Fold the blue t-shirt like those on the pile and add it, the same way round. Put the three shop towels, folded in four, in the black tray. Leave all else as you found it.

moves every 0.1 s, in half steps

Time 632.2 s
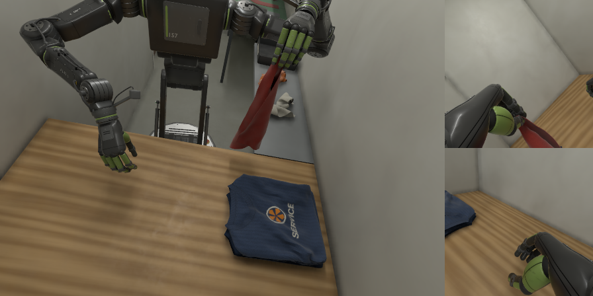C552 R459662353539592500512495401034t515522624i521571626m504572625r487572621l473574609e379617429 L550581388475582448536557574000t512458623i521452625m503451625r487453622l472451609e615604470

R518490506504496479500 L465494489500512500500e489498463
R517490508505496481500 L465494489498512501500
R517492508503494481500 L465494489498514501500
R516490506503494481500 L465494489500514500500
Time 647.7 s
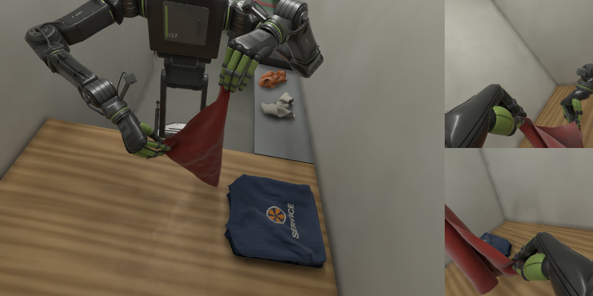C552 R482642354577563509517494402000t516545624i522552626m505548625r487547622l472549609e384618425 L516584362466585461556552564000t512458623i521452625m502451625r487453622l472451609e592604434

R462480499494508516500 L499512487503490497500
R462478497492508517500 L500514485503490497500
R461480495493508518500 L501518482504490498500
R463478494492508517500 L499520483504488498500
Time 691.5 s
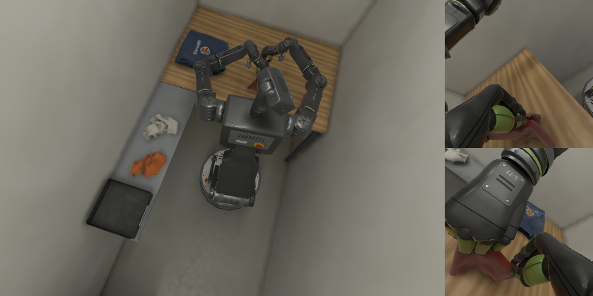C568 R585807518500600500407500536001t514534625i522549625m501550626r487547622l472549610e640758444 L578807490500600500403500526000t515460626i521446627m502450626r487453622l472451609e489771468

R496458488 L496460488
R495460486 L495460486
R495460486 L495460486
R496460483 L494460485
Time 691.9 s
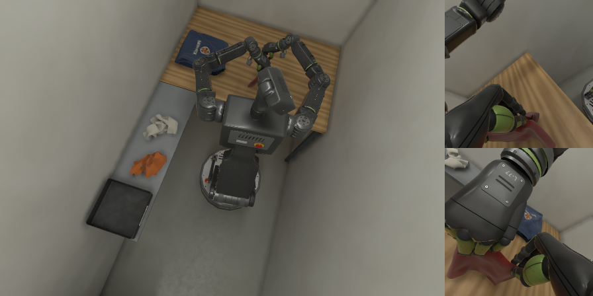C568 R584798515500600500407500536001t515534625i522549625m501550626r487547622l472549610e642755443 L577798488500600500403500526000t515460626i521446627m502450626r487453622l472451609e488768468

R493462480e509474499 L495462482
R493462480e507476500 L493462480
R493462480 L493462480
R493464480 L493464480
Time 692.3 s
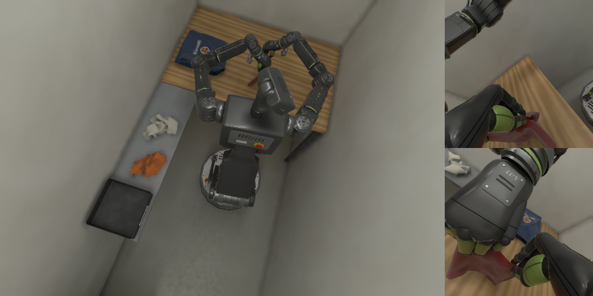C568 R583790512500600500407500536001t515534625i522549625m501550626r487547622l472549610e645750442 L576791484500600500403500526000t515460626i521446627m502450626r487453622l472451609e486765469

R493468480 L495470482
R494474485 L494474485
R495480486 L496480488
L497488492
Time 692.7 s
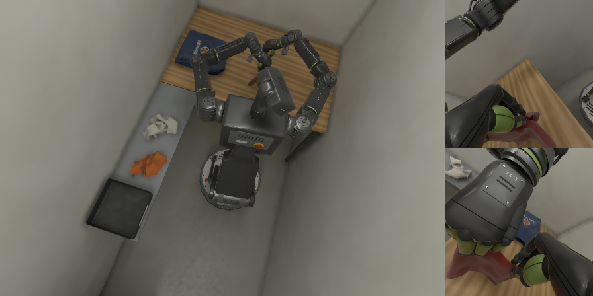C568 R582786509500600500407500536001t515534625i522549625m501550626r487547622l472549610e647748441 L575786481500600500403500526000t515460626i521446627m502450626r487453622l472451609e485763469

hold
hold
hold
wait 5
B497501505
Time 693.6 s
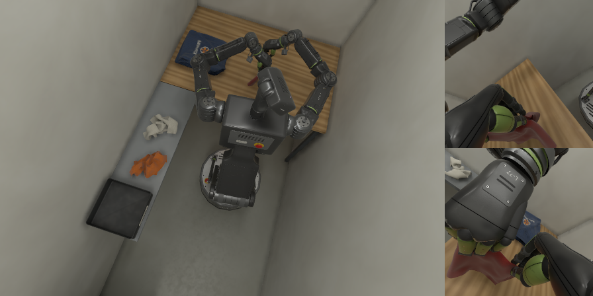C568 R582786509500600500407500536001t515534625i522549625m501550626r487547622l472549610e647748441 L575786481500600500403500526000t515460626i521446627m502450626r487453622l472451609e485762470

B490504515
B481507527
B472509538
B464511549
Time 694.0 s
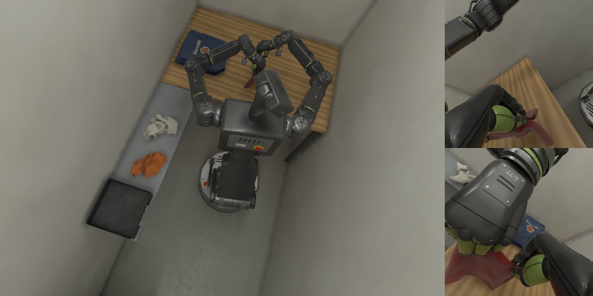C568 R569786505500600500404500529001t515534625i522549625m501550626r487547622l472549610e639747441 L563786477499600499402500519000t515460626i521446627m502450626r487453622l472451609e474762458

B458513559
L499498496 B453514566
B448515572
B445516576
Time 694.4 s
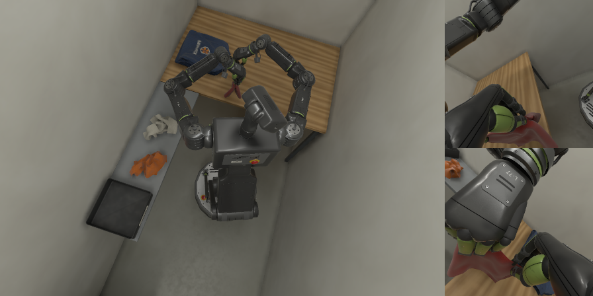C568 R534786487500600500400500510001t515534625i522549625m501550626r487547622l472549610e615747438 L534786458500600500400500499000t515460626i521446627m502450626r487453622l472451609e451762423

B445516578
B445516577
B446515575
B449515570
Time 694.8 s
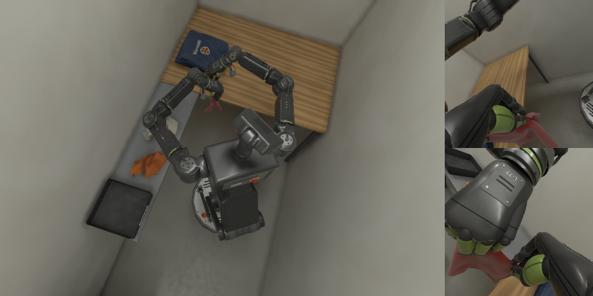C568 R502786461500600500401500489000t516534625i522550625m501550626r487547622l472549610e588748428 L508786433500600500402500479000t515460626i521446627m502450626r487453622l472451609e432763376

R504498499 B454514564
B460512556
B467510547
B475508536
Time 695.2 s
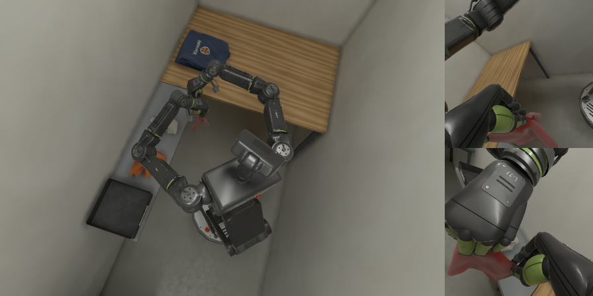C568 R477786430500600500405500470000t517534625i522550626m502550626r487547622l472549610e570748418 L488786404500600500408500460000t515460626i521446627m502450626r487453622l472451609e426763339

B483506524
B492503512
B498503506
B500506510
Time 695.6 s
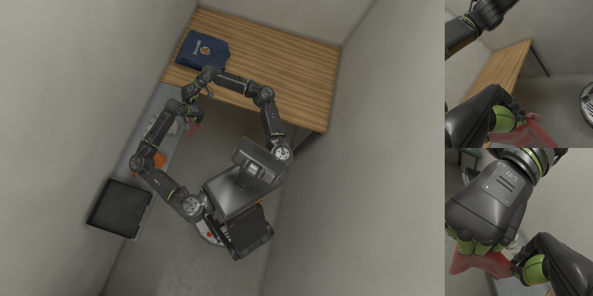C568 R472786423500600500406500465000t517535625i522550626m502549626r487547622l472549610e565748414 L484786397500600500410500456000t515460626i521446627m502450626r487453622l472451609e425763329

B499512521
B497519532
Rt503539481 B495525542
B494530551
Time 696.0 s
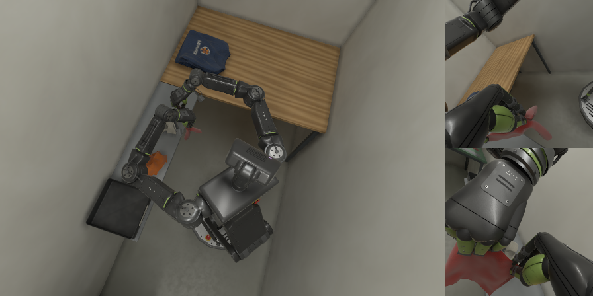C568 R456786412500600500410499457000t517535625i522550626m502549626r487547622l472549610e549747411 L470786387500600500415499448000t515460626i521446627m502450626r487453622l472451609e416763314

B494535559
B493539566
B492541571
B491544576
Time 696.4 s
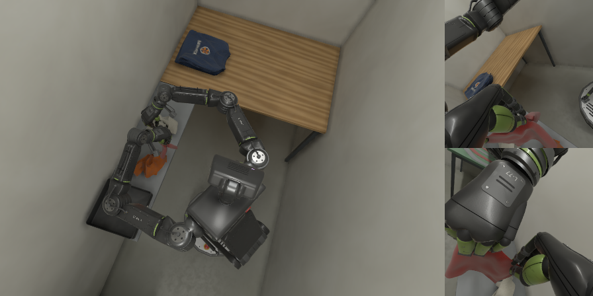C568 R423786383500600500420500440000t518535625i522550626m502549626r487547622l472549610e516748400 L442786362500600499426500432000t515460626i521446627m502450626r487453622l472451609e404763279

B490546579
B490547580
B490546580
B490546579
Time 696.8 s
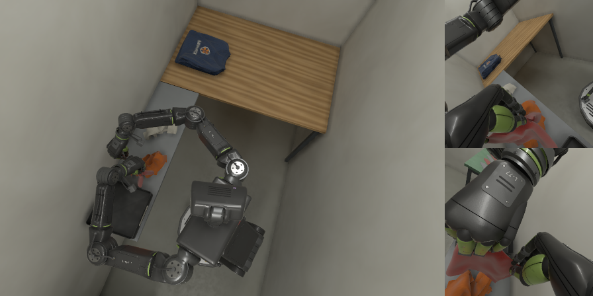C568 R392786338500600500436500423000t518535625i522550626m502548626r487547622l472549610e478747378 L416786322500600500445500417000t515460626i521446627m502451626r487453622l472451609e398763234

B490544577
B491542573
B492539567
B494535560
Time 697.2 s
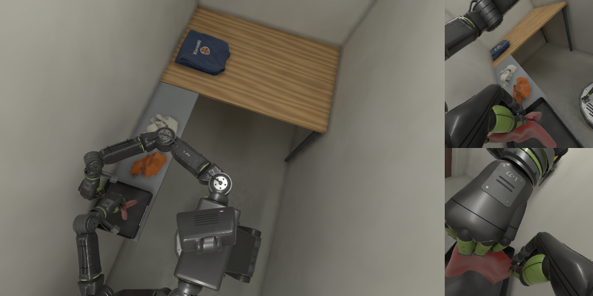C568 R374786292500600500455500411000t519535625i522550626m502548625r487547622l472549610e449747350 L401786282500600500464500407000t515460626i521446627m502451626r487453622l472451609e403763192

B495530553
B495526544
B496520534
B498514524
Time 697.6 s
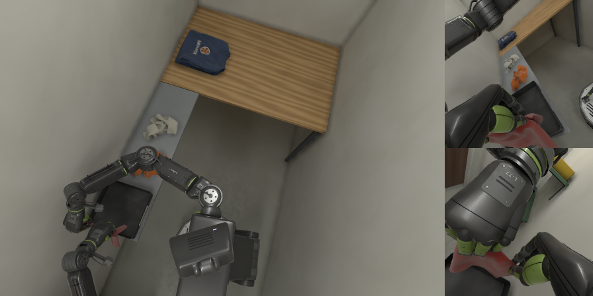C568 R368786262500600500467500406000t519535625i522550626m502548625r487547622l472549610e434747330 L396786255500600500477500403000t515460626i521446627m502451626r487453622l472451609e410763167

B499508514
hold
hold
hold
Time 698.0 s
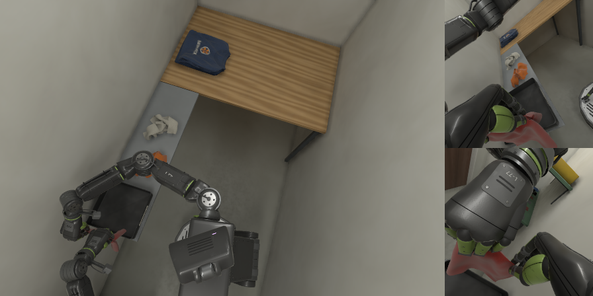C568 R367786257500600500470500405000t519535625i522550626m502548625r487547622l472549610e432748326 L395786251500600500480500402000t515460626i521446627m502451626r487453622l472451609e412763162

hold
hold
hold
hold
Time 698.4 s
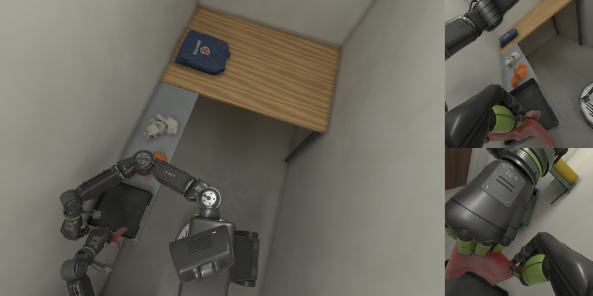C568 R367786257500600500470500405000t519535625i522550626m502548625r487547622l472549610e432748326 L395786251500600500480500402000t515460626i521446627m502451626r487453622l472451609e412763162

hold
hold
hold
hold
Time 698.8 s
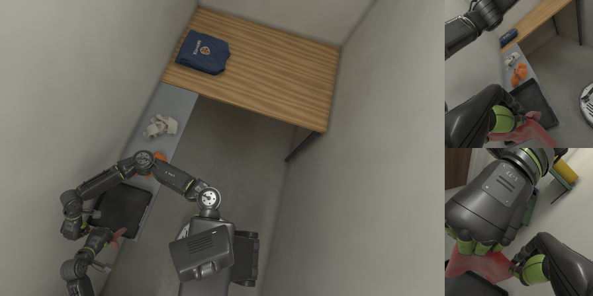C568 R367786257500600500470500405000t519535625i522550626m502548625r487547622l472549610e432748326 L395786251500600500480500402000t515460626i521446627m502451626r487453622l472451609e412763162

hold
hold
hold
hold
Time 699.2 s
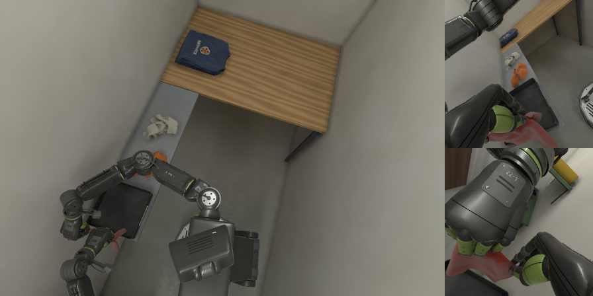C568 R367786257500600500470500405000t519535625i522550626m502548625r487547622l472549610e432748326 L395786251500600500480500402000t515460626i521446627m502451626r487453622l472451609e412763162

hold
hold
hold
hold
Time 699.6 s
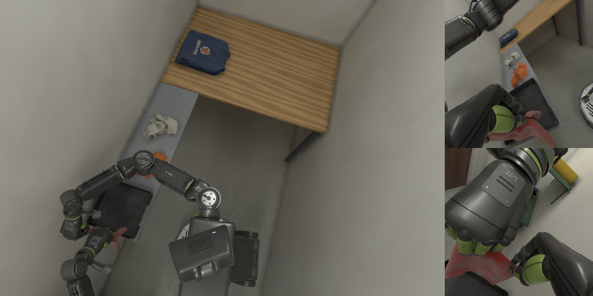C568 R367786257500600500470500405000t519535625i522550626m502548625r487547622l472549610e432748326 L395786251500600500480500402000t515460626i521446627m502451626r487453622l472451609e412763162

R499502491 L499502491
R495506482 L496504481
R489510474 L492508471
R486512470500502500500 L489512466
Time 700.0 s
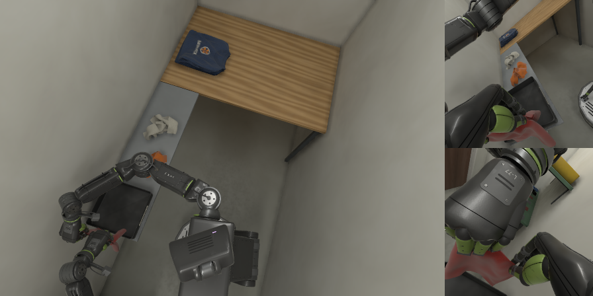C568 R366787254500600500469500405000t519535625i522550626m502548625r487547622l472549610e430748323 L394787248500600500480500402000t515460626i521446627m502451626r487453622l472451609e413763160

R485516469 L487516465500502500500
R485518469 L486518466
R486518473 L488520469
R487520478 L488522472
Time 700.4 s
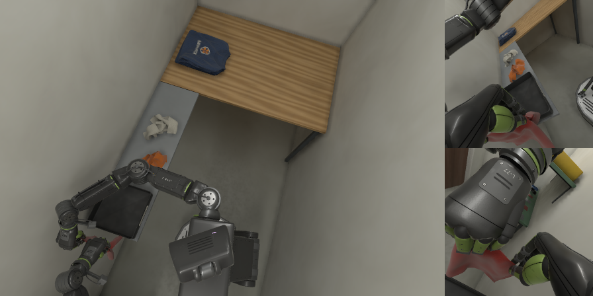C568 R362791248500600500469500405000t519535625i522550626m502548625r487547622l472549610e427750316 L391792241500600500479500402000t515460626i521446627m502451626r487453622l472451609e415766155

R488522484500502500500 L489522478500502500500
R489524488 L490524483
R491524491 L491524487
R491524494 L491524491
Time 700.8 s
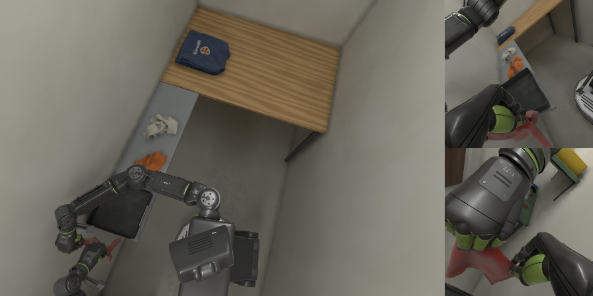C568 R359797245501600500468500405000t519535625i522550626m502548625r487547622l472549610e426753311 L388797237500600500478500402000t515460626i521446627m502451626r487453622l472451609e416769152

R492524499501502502500 L493526497501502502500
R493526505 L494528502
R495530511500504500500 L495530506500504500500
R496532515498504501500 L495532511500504500500
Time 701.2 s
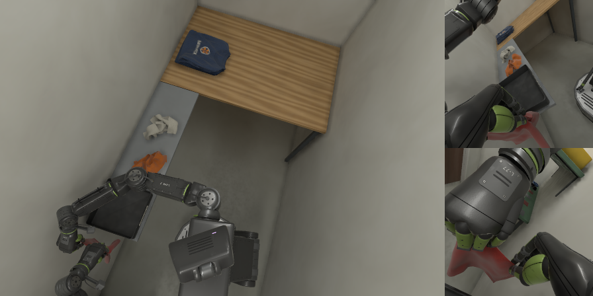C568 R357803245500600500466500406000t519535625i522550626m502548625r487547622l472549610e426756310 L386803237500600501476501403000t515460626i521446627m502451626r487453622l472451609e417772153

R500528517500504500500e503510505 L499528513498504501500
R505520521 L503520515
R510512525 L509512520500502500500
R514508530 L512510528
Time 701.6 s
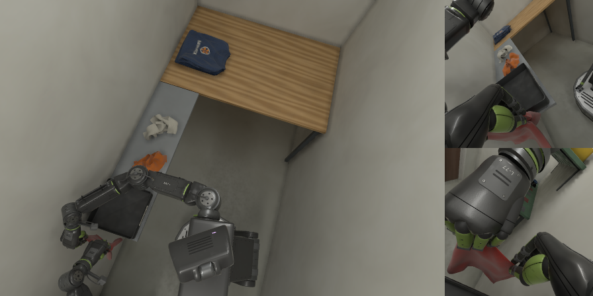C568 R357809249501600500465500407000t519535625i522550626m502548625r487547622l472549610e427758313 L386809240500600500474500403000t515460626i521446627m502451626r487453622l472451609e417774156

R513506535 L514508534
R514508537 L515506538
R514508537 L515508538
R515508536 L514510537e494500526
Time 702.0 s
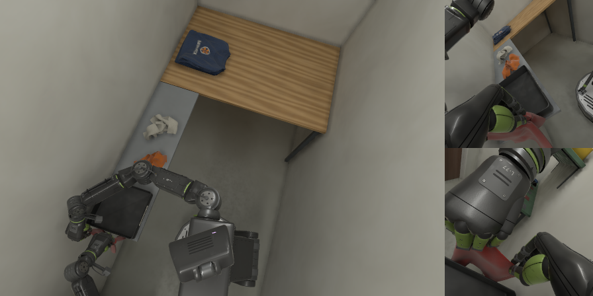C568 R360811257500600500464500407000t519535625i522550626m502548625r487547622l472549610e430760319 L388811248500600500474500403000t515460626i521446627m502451626r487453622l472451609e416775162

R515510531 L513512532
R512514531 L512510531
R511514529 L512514528
R512516528 L512516528
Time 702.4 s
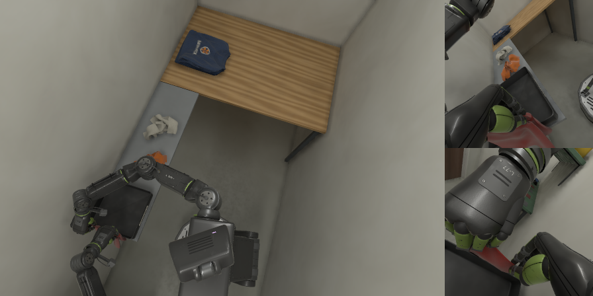C568 R362814264500600500465500407000t519535625i522550626m502548625r487547622l472549610e433762325 L391814255500600500474500403000t515460626i521446627m502451626r487453622l472451609e415776167

R512516528e513504518 L512518528
R512516528 L512518528
R511516529 L511518526
R512518528 L511518526
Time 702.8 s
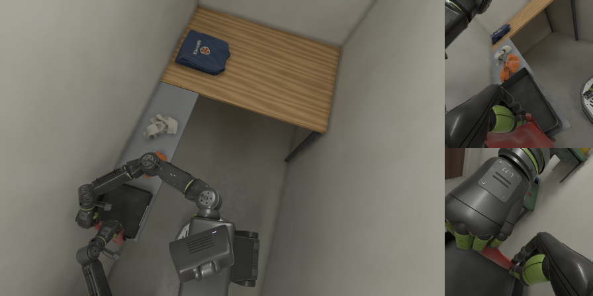C568 R364818270500600500464500407000t519535625i522550626m502548625r487547622l472549610e436763329 L393818261500600500474500403000t515460626i521446627m502451626r487453622l472451609e416778172

R511518526 L512516528
R511518526 L511516526
R511518526 L511518526
R511516526 L511518526
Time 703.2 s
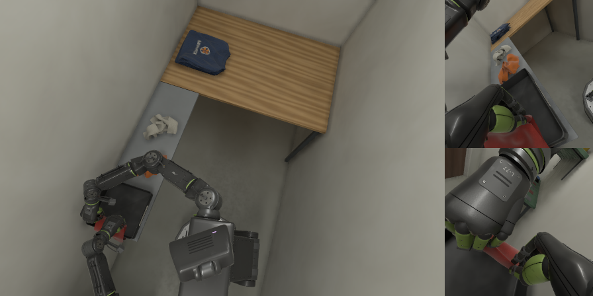C568 R366823277500600500465500407000t519535625i522550626m502548625r487547622l472549610e439766333 L395823268500600500474500403000t515460626i521446627m502451626r487453622l472451609e416780177

R512518528 L512518528
R511518526 L511518526
R511518526 L511518526
R511518526 L510518525
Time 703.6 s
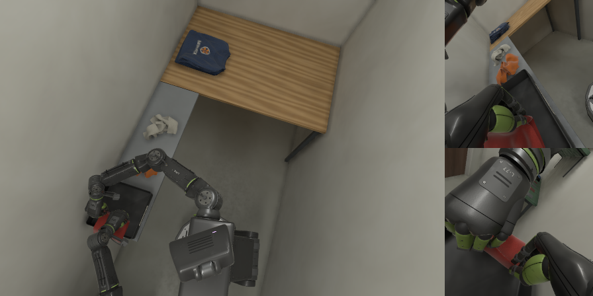C568 R368827283501600500464500407000t519535625i522550626m502548625r487547622l472549610e442768336 L397827274500600500474500403000t515460626i521446627m502451626r487453622l472451609e417782183

R511518526 L512518524
R511518526 L513518525
R511516526 L511518526501500502500
R511516526e509502509 L511518526
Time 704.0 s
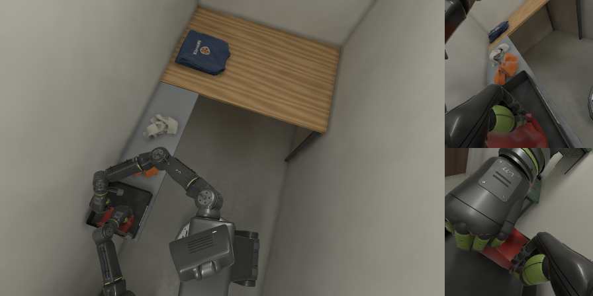C568 R370831289500600500464500407000t519535625i522550626m502548625r487547622l472549610e445770338 L399832280500600500474500403000t515460626i521446627m502451626r487453622l472451609e419784188

R511518526 L510516525
R510518525 L511516526e505498528
R512516524 L510516525e501490526
R511514522 L509512520e498486521
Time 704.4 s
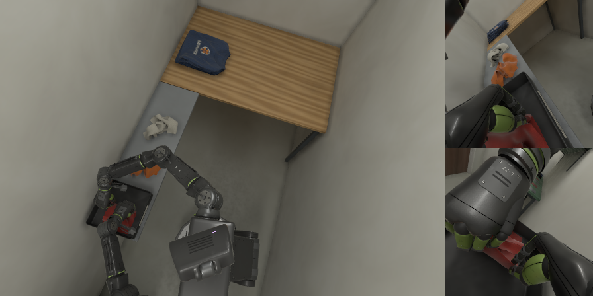C568 R372836295501600500465500406000t519535625i522550626m502548625r487547622l472549610e447771340 L401836286500600500474500403000t515460626i521446627m502451626r487453622l472451609e420784194

R507510517 L508510514e498488518
R505506511 L505508511e499492516
R503502505
hold
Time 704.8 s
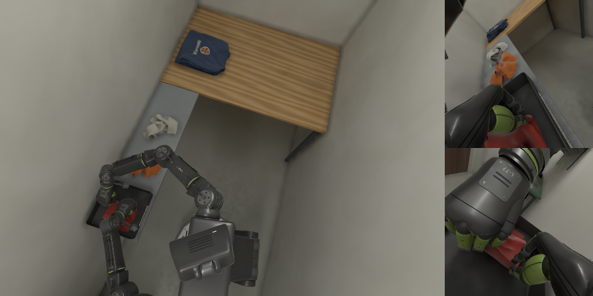C568 R373838298501600500464500407000t519535625i522550626m502548625r487547622l472549610e449772341 L402838289500600500474500403000t515460626i521446627m502451626r487453622l472451609e419782196

L503496498
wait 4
R500496497
hold
R502496496
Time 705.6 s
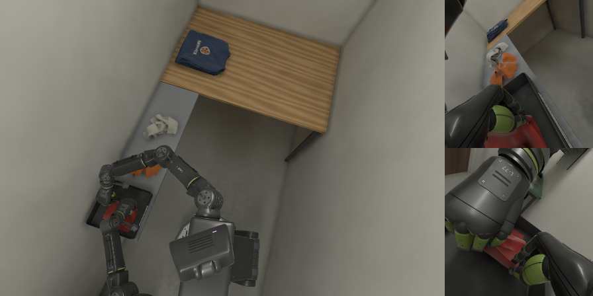C568 R373838298501600500465500407000t519535625i522550626m502548625r487547622l472549610e449772341 L402838289500600500474500403000t515460626i521446627m502451626r487453622l472451609e419782196

hold
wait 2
R500492497 L502492496
R500484497 L501484494e493484497
R501476494500502503500 L500478493e488476496
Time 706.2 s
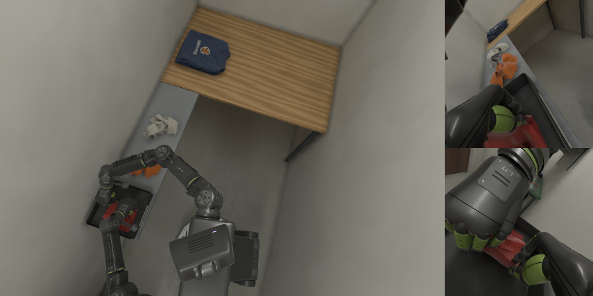C568 R373837298501600500464500407000t519535625i522550626m502548625r487547622l472549610e448771341 L402837289500600500474500403000t515460626i521446627m502451626r487453622l472451609e418780196

R503474493 L499474491e488478494
R501472492 L500472490e490484493
R499468488 L499468488
R498468487 L498468487
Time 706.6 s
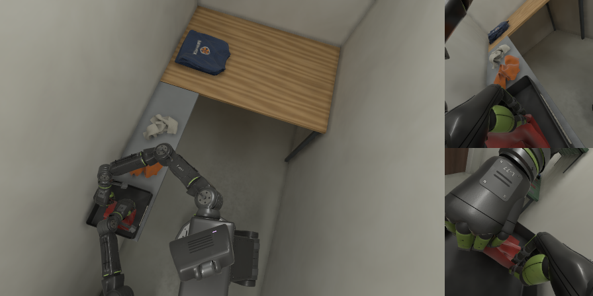C568 R373832297499600500464500407000t519535625i522550626m502548625r487547622l472549610e449769343 L401832287500600500474500403000t515460626i521446627m502451626r487453622l472451609e416776193

R497470485 L497468485
R497470485 L498470484
R497470482 L497474482
R498472480 L496474481
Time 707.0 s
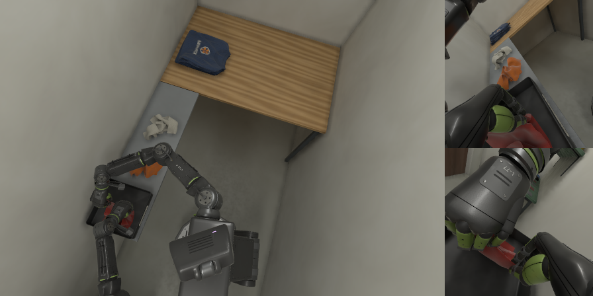C568 R372826294500600500464500407000t519535625i522550626m502548625r487547622l472549610e448767342 L400826285500600500474500403000t515460626i521446627m502451626r487453622l472451609e414774190

R497474478 L497472478
R494474477 L495474476
R494476475 L494476475
R494478475 L494478475499500498500
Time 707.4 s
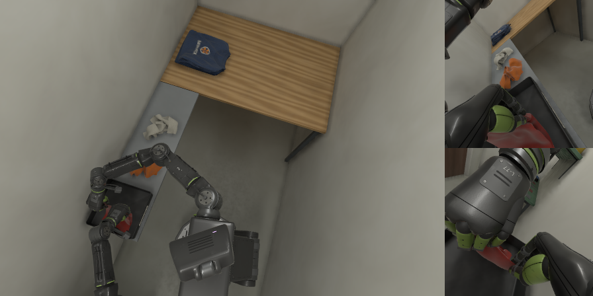C568 R370820289500600500464500407000t519535625i522550626m502548625r487547622l472549610e445765341 L399820280500600500474500403000t515460626i521446627m502451626r487453622l472451609e413772185

R494478475 L494480475
R494480475 L494480475
R494482475e485488486 L493482473
R493484473 L494484475
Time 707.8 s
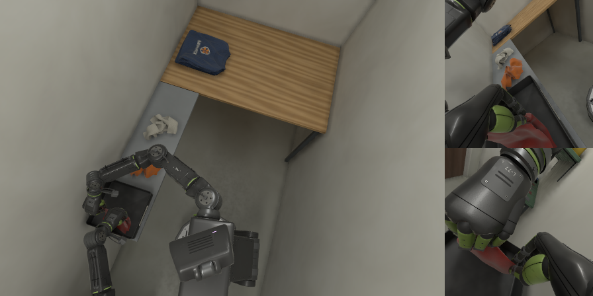C568 R368816284500600500464500407000t519535625i522550626m502548625r487547622l472549610e443763338 L397816274500600500474500403000t515460626i521446627m502451626r487453622l472451609e412770181

R494486475 L495488476
R498490480 L498490480
R497492485 L498492484
R499494491 L500494490
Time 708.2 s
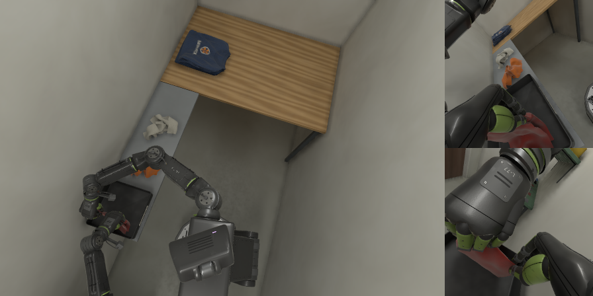C568 R367814279500600500464500407000t519535625i522550626m502548625r487547622l472549610e441762336 L396815270500600500474500403000t515460626i521446627m502451626r487453622l472451609e412769177

hold
hold
hold
hold
R505498504 L504500502
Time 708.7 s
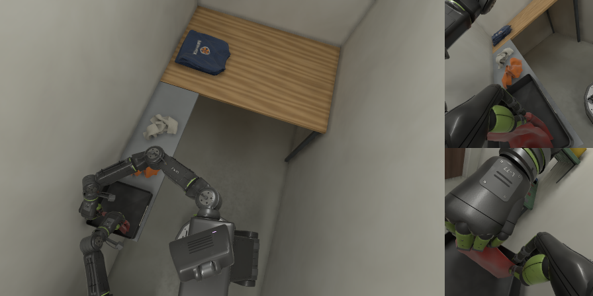C568 R367814279499600500464500407000t519535625i522550626m502548625r487547622l472549610e441762336 L396814270500600500474500403000t515460626i521446627m502451626r487453622l472451609e412769177

R506500508 L506500508
R508502514 L508502514
R508504519 L507504517
R509506520 L508506519
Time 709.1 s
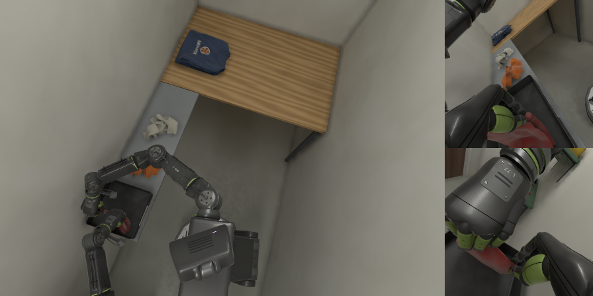C568 R368815283499600500464500407000t519535625i522550626m502548625r487547622l472549610e442762338 L397815274500600500474500403000t515460626i521446627m502451626r487453622l472451609e412770180

R509506520 L511506522501500502500e499498520
R509506520 L509508520
R509508520 L509508520
R509508520 L509508520
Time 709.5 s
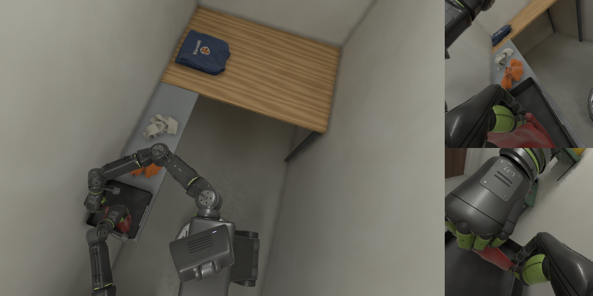C568 R370818288499600500464500407000t519535625i522550626m502548625r487547622l472549610e445764340 L398818279500600500474500403000t515460626i521446627m502451626r487453622l472451609e412770184

R509510520 L508510519
R510512517 L508514519
R510514517 L508514519
R508514519 L510514517
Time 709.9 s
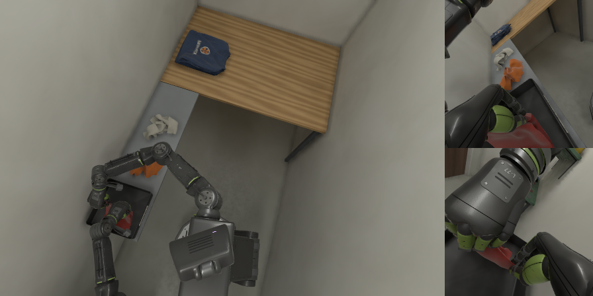C568 R371821293499600500464500407000t519535625i522550626m502548625r487547622l472549610e447765342 L400821283500600500474500403000t515460626i521446627m502451626r487453622l472451609e413771189

R508516519e505504504 L509514516
R509516516e505502504 L507516517
R507516517 L507518517
R507518517 L509518516e505504521
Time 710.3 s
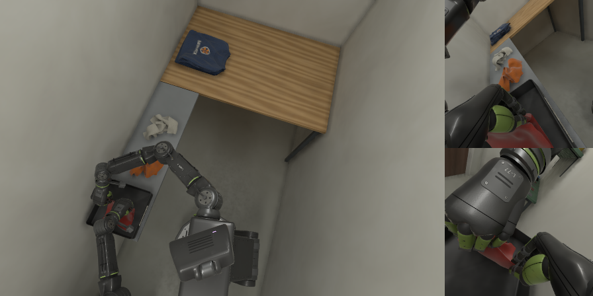C568 R373825297500600500464500407000t519535625i522550626m502548625r487547622l472549610e449766344 L401825288500600500474500403000t515460626i521446627m502451626r487453622l472451609e415773193

R509518516 L509518516e504498519
R508516514 L508516514e504496519
R508516514 L508516514e505498521
R508518514 L506518513
